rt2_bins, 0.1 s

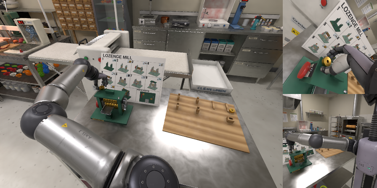R 410 -605 160, 1 2 -100, -22 -97 -2, 39, tips 12 13 105, 20 65 105, 5 65 105, -9 34 55. Base. Head -78 40. Camera 70 -85 597, 16 -75 -64, -98 -21 0

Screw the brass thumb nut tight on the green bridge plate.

0 128 128 129 126 129 147 132 128 128 128 128 128 128 128 128 128 128 128 128 128 128 128 128 128
